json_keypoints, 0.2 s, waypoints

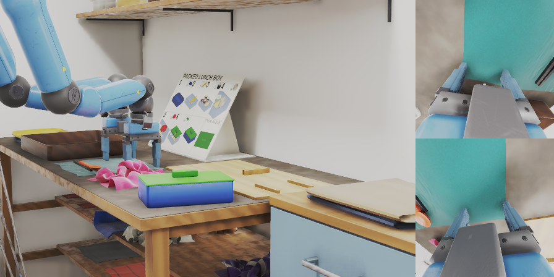R 504 -34 14, -1 0 -100, 100 -10 -1, 80. L 523 155 14, 0 0 -100, -100 10 0, 80. Base. Camera -421 -1776 344, 55 83 -13, 83 -55 -1
{"right": {"points": [504.6, -34.1, 133.6, 454.3, -29.5, 13.8, 553.5, -39.3, 13.3]}, "left": {"points": [523.1, 154.4, 133.7, 473.2, 159.4, 13.7, 573.0, 149.7, 13.7]}, "base": [0.0, 0.0, 0.000]}

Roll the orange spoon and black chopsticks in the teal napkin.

{"right": {"points": [503.5, -33.7, 131.7, 453.4, -29.1, 12.0, 552.5, -38.8, 11.5]}, "left": {"points": [522.0, 154.7, 131.4, 472.1, 159.7, 11.4, 571.9, 149.9, 11.4]}, "base": [0.0, -0.1, 0.000]}
